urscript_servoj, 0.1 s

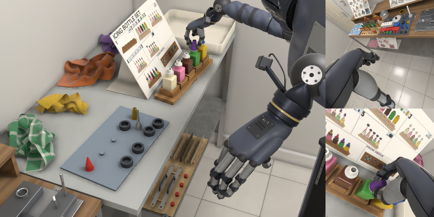R joints -46 21 74 93 54 -58 -7, 63 -718 140, 0 0 -100, 56 -83 0, 15, tips 14 32 124, 24 62 125, 6 62 125, -11 43 56, -22 41 51. L joints 79 53 -58 124 63 -97 61, 498 202 437, 0 0 -100, -100 0 0, 96, tips 15 12 123, 21 -106 124, 4 -106 125, -13 -107 122, -28 -104 102. Torso joints 888. Camera 856 610 997, -34 -71 -62, -90 44 0
servoj([-0.7966, 0.3627, 1.2932, 1.6265, 0.9370, -1.0072, -0.1261]) # right
rq_move(214) # right
set_thumb([0.014, 0.032, 0.124]) # right
set_index([0.024, 0.062, 0.125]) # right
set_middle([0.006, 0.062, 0.125]) # right
set_ring([-0.011, 0.043, 0.056]) # right
set_little([-0.022, 0.041, 0.051]) # right
servoj([1.3801, 0.9244, -1.0111, 2.1617, 1.0969, -1.6987, 1.0670]) # left
rq_move(0) # left
set_thumb([0.015, 0.012, 0.123]) # left
set_index([0.021, -0.106, 0.124]) # left
set_middle([0.004, -0.106, 0.125]) # left
set_ring([-0.013, -0.107, 0.122]) # left
set_little([-0.028, -0.104, 0.102]) # left
set_torso([0.888])

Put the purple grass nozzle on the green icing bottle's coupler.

servoj([-0.7985, 0.3632, 1.2950, 1.6297, 0.9376, -1.0110, -0.1232]) # right
rq_move(253) # right
set_thumb([0.014, 0.035, 0.124]) # right
set_index([0.024, 0.061, 0.125]) # right
set_middle([0.006, 0.060, 0.125]) # right
set_ring([-0.011, 0.043, 0.055]) # right
set_little([-0.021, 0.041, 0.052]) # right
